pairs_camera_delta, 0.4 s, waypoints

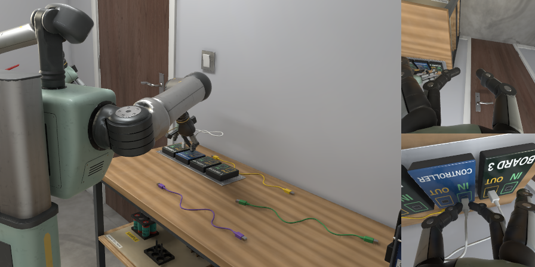R -42 53 1758, 20 73 65, -63 -41 66, 7, tips 0 -18 143, 23 92 138, 0 7 145, -23 93 137. L -513 -148 1668, 28 78 57, -70 -25 67, 29, tips 0 24 145, 23 -103 129, 0 -23 147, -23 -103 129. Base. Camera 1427, 4 -95 -30

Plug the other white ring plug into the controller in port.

R: position x=+2 y=+11 z=+4 rotation rx=-0.9 ry=-0.9 rz=+1.5 grip=-7 thumb thumb_x=+0 thumb_y=+35 thumb_z=-20 index index_x=+0 index_y=-10 index_z=+6 middle middle_x=+0 middle_y=-46 middle_z=-41 ring ring_x=+0 ring_y=-6 ring_z=+3 | L: position x=+1 y=+0 z=+0 grip=+1 thumb thumb_x=+0 thumb_y=-1 thumb_z=+0 index index_x=+0 index_y=+0 index_z=+1 middle middle_x=+0 middle_y=+1 middle_z=+0 ring ring_x=+0 ring_y=-1 ring_z=+0 | base forward=+0 left=+0 turn_left=+0.0
